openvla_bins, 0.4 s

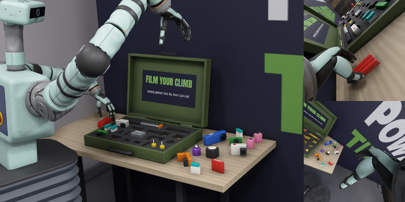R 68 -190 1506, 7 96 29, 79 -22 56, 81, tips 13 -10 103, 18 89 104, 3 90 105. L -227 72 2359, 6 96 29, -88 -9 46, 45, tips 13 -10 105, 18 -68 105, 3 -68 105. Base. Camera 780, -6 -96 -29

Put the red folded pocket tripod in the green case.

128 128 128 128 128 128 255 128 128 128 128 128 128 128 128 128 128 136 132 128 128 128 127 128 125 128 128 130 128 128 130 128 128 128 128
